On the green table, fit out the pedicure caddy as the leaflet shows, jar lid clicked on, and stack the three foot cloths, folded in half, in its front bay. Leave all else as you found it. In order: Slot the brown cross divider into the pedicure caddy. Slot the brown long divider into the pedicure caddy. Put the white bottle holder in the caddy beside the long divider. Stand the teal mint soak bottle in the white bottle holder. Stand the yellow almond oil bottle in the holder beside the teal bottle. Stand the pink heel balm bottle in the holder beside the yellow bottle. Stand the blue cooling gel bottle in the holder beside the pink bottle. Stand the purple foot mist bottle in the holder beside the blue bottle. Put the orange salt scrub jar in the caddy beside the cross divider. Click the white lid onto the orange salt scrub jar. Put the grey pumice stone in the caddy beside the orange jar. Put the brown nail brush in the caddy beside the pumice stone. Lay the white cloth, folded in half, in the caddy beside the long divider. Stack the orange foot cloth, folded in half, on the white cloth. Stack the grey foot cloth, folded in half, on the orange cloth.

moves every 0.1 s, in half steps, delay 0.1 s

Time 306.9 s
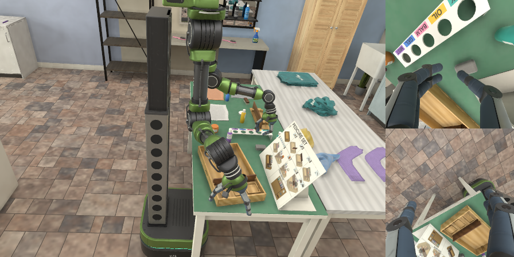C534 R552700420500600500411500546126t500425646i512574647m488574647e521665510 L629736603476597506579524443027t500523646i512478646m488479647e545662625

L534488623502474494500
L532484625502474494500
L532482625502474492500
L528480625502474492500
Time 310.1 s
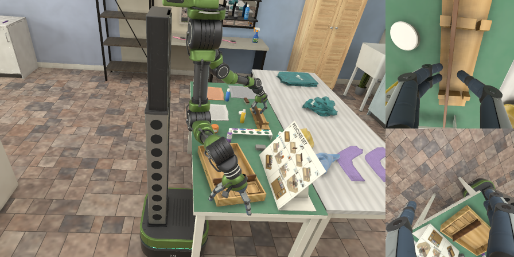C534 R552700420500600500411500546126t500425646i512574647m488574647e521665510 L643749684500600500600500501027t500523646i512478646m488479647e555657649

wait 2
L496498500t500495500i500505500m500505500
L494496502
L494494502t500495500m500505500
L494494502t500495500i500505500m500506500
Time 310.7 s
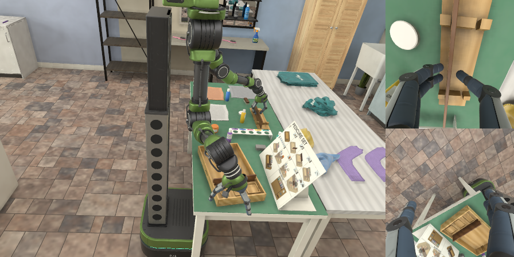C534 R552700420500600500411500546126t500425646i512574647m488574647e521665510 L643749684500600500600500501022t500520646i512481646m488481647e555657649

Lt500495500i500505500m500505500
Lt500495500m500506500
Lt500495500i500505500m500506500
Lt500495500i500505500m500506500
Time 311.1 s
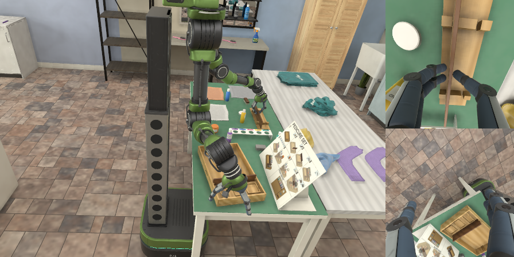C534 R552700420500600500411500546126t500425646i512574647m488574647e521665510 L642748684500600500600500501010t500514646i512486646m488487647e554657648

Lt500495500i500505500m500506500
Lt500499500i500505500m500501500
Li500502500
Lt500488494i500508496m500510495
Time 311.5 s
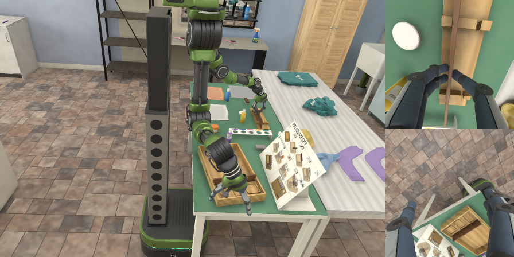C534 R552700420500600500411500546126t500425646i512574647m488574647e521665510 L642748684500600500600500501003t500511646i512491647m488491648e554657648

Lt500477488i500515492m500518491
Lt500471482i500521488m500524487
hold
Lt500474484i500521489
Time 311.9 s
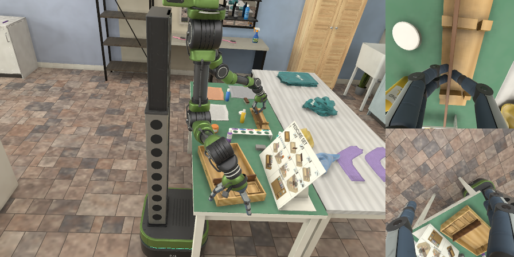C534 R552700420500600500411500546126t500425646i512574647m488574647e521665510 L642749684500600500600500501000t500509645i512492646m488492647e554657648

hold
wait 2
L498486500
L498474500
L498454498
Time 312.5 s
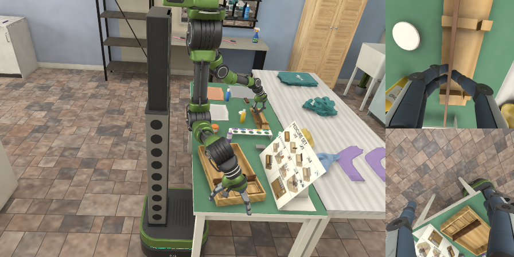C534 R552700420500600500411500546126t500425646i512574647m488574647e521665510 L642748684500600500600500501000t500508644i512492646m488492647e554657648

L498440496500502500500
L495434480500510504500
L493436464500522508500
L490446446500532512500
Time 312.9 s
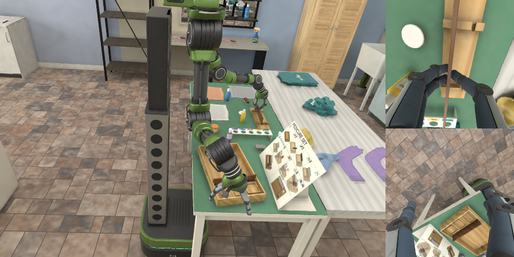C534 R552700420500600500411500546126t500425646i512574647m488574647e521665510 L642740684500600500600500499000t500508644i512492646m488492647e551659646

L486456436500538514500
L484464429498542514500
L477470427496544514500
L475476423496544514500
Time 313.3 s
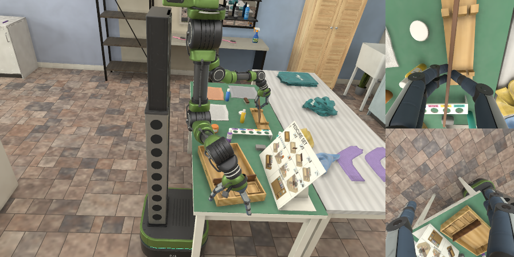C534 R552700420500600500411500546126t500425646i512574647m488574647e521665510 L641732674493600501598507480000t500508644i512492646m488492647e549660643

L473480423496544514500
L471482421496544514500
L467486421494546512500
L467488419494546512500
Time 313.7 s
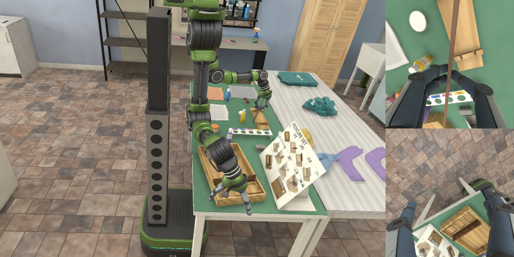C534 R552700420500600500411500546126t500425646i512574647m488574647e521665510 L637729662486599502589514457000t500508644i512492646m488492647e548661640

L465488419494546512500
L465488419494544512500
L463486421494544512500
L461486421492544510500
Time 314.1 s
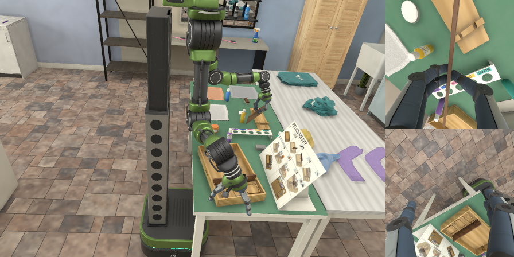C534 R552700420500600500411500546126t500425646i512574647m488574647e521665510 L631727649480598504574518436000t500508644i512492646m488492647e546662637

L459484421492544510500t500475485i500522488m500524487
L459484421492546510500
L457482421492546510500
L457482423492546510500
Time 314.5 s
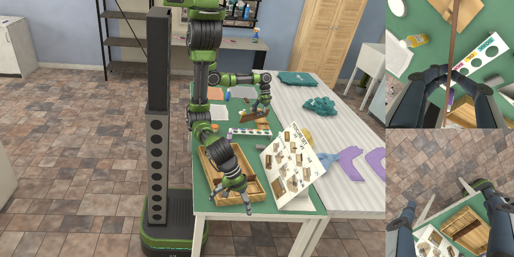C534 R552700420500600500411500546126t500425646i512574647m488574647e521665510 L625725636476597506555519419000t500508644i512492646m488492647e543663634

L455482425492544508500
L455482425492544508500
L453482426492544508500
L453482428492546506500
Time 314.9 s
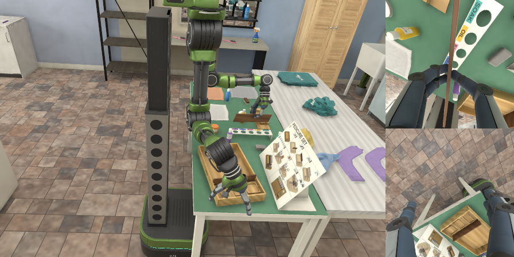C534 R552700420500600500411500546126t500425646i512574647m488574647e521665510 L619722624474596509532518407000t500508644i512492646m488492647e541663631

L453484428492546506500
L453486428492546506500
L453488428492546506500
L454490430492546506500
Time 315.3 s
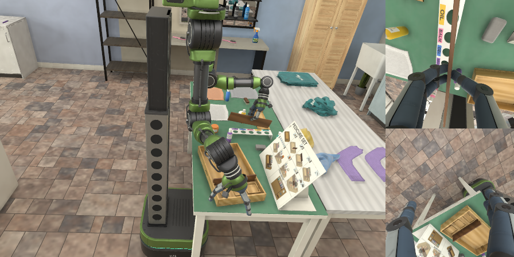C534 R552700420500600500411500546126t500425646i512574647m488574647e521665510 L611720612473595513507515401000t500508644i512492646m488492647e539664629

L452492430492544504500
L452494430492544502500
L451496428492544502500
L453498428490546502500
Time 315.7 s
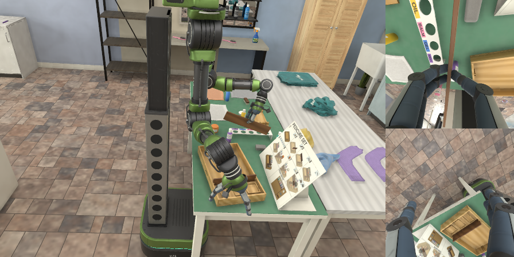C534 R552700420500600500411500546126t500425646i512574647m488574647e521665510 L604719600475595516482511402000t500508644i512492646m488492647e537664627

L455500427490546502500
L456504429490546500500
L458504429490544498500t500476486
L460506429490544496500
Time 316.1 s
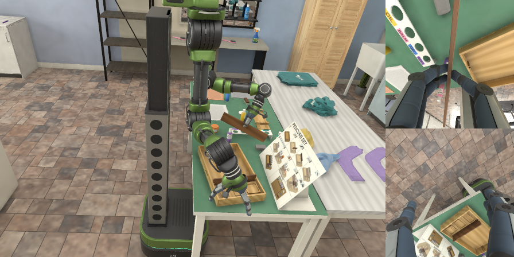C534 R552700420500600500411500546126t500425646i512574647m488574647e521665510 L597719588478596518457507410000t500508644i512492646m488492647e536664624

L462506431488544496500
L466508431488544494500
L470508431488544492500
L474508431488544490500
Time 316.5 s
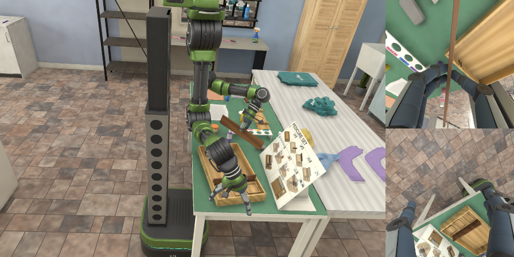C534 R552700420500600500411500546126t500425646i512574647m488574647e521665510 L591720577485597517436503423000t500508644i512492646m488492647e535664622

L476510433488544490500
L476512433488544490500
L476514433488544488500
L478514433490542488500
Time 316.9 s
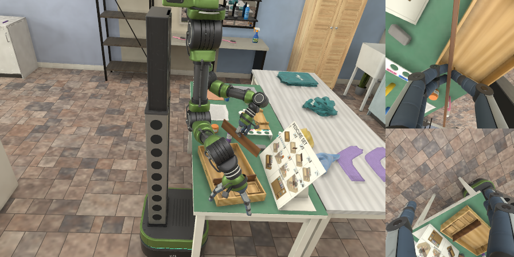C534 R552700420500600500411500546126t500425646i512574647m488574647e521665510 L588722567493599514422503438000t500508644i512492646m488492647e535664619

L478516437490540488500
L478516441492536490500
L476518447492532490500
L476516453494528492500i500523487
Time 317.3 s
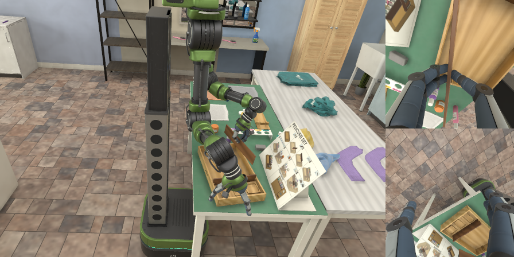C534 R552700420500600500411500546126t500425646i512574647m488574647e521665510 L585725555502600509409506460000t500508644i512492646m488492647e536663615

L479516459494526492500
L479518465496522494500
L481518471496518496500
L485520480498514496500
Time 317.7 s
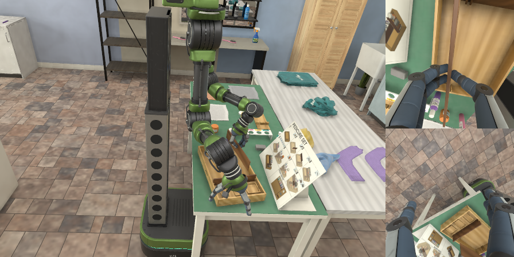C534 R552700420500600500411500546126t500425646i512574647m488574647e521665511 L582728547508600505404509474000t500508644i512492646m488492647e536663612

L490518486
L494514494498504498500
L496506498498502500500
hold
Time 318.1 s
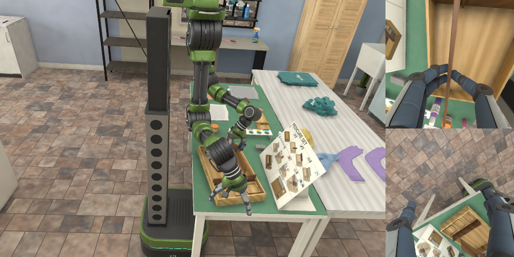C534 R552700420500600500411500546126t500425646i512574647m488574647e521665511 L580731544510599503403510479000t500508644i512492646m488492647e536662611

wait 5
L498498504
hold
hold
hold
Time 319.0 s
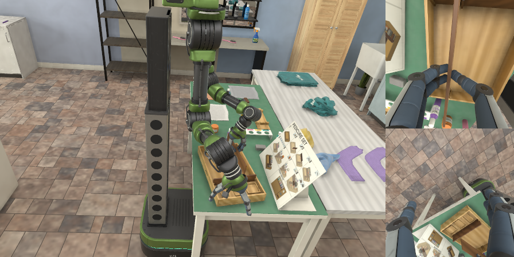C534 R552700420500600500411500546126t500425646i512574647m488574647e521665511 L580731544509600503402510480000t500508644i512492646m488492647e536662611

hold
L496500502500500498500t500476487
hold
L494502504
L494502504500500498500
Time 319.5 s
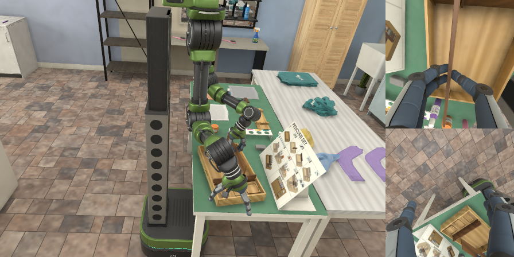C534 R552700420500600500411500546126t500425646i512574647m488574647e521665511 L580731544510599503403510480000t500509644i512492646m488492647e536663611

L494504504
L496506502
L496510502
L498512502
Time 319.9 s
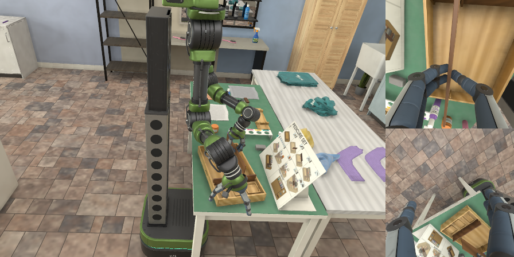C534 R552700420500600500411500546126t500425646i512574647m488574647e521665511 L579732545510599503403511480000t500509644i512492646m488492647e535663612

L498514502
L498516502
L498518502
L498518502
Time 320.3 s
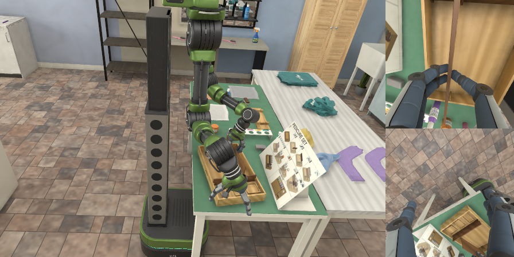C534 R552700420500600500411500546126t500425646i512574647m488574647e521665511 L579735544510599503403511480000t500509645i512492646m488492647e535663611

L498518502
L498518502
L498518502
L498516502
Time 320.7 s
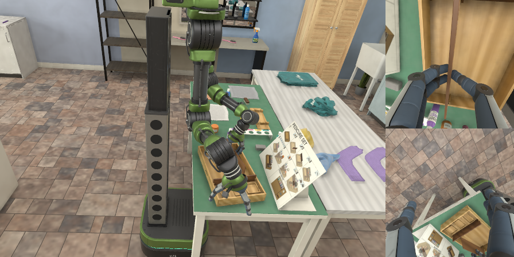C534 R552700420500600500411500546126t500425646i512574647m488574647e521665511 L579738545511599503403511480000t500509645i512492645m488492647e536663611

L498514502
L498512502
hold
hold
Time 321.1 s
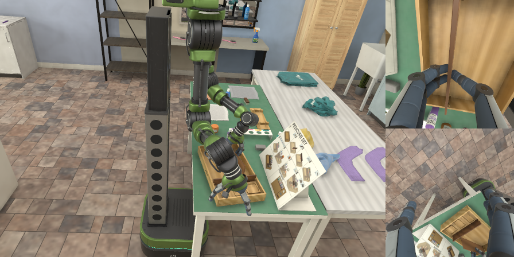C534 R552700420500600500411500546126t500425646i512574647m488574647e521665510 L579740545511599502403511480000t500509645i512492645m488492647e536662611

hold
hold
L498496502504500500500
L498492500506500500500t500476487m500525486
L500488500508500502500
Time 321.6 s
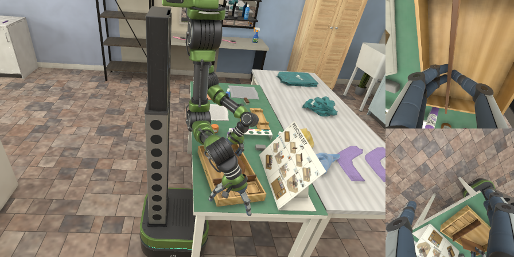C534 R552700420500600500411500546126t500425646i512574647m488574647e521665510 L579740545511599503403511480000t500509645i512492645m488492647e536662611

L500484500510500502500
L498482502512500502500
L498482502514500502500
L498480502514500502500
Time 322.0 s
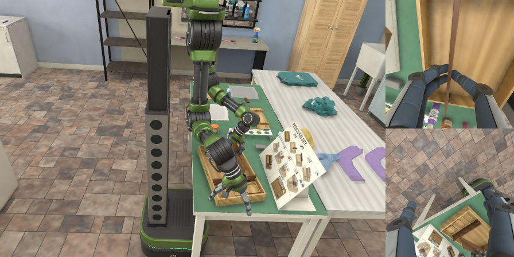C534 R552700420500600500411500546126t500425646i512574647m488574647e521665510 L579738545510599508403511480000t500509645i512493645m488492647e537662609

L498480502514500502500
L498480502514500504500
L498480504514500504500
L498480502514500502500
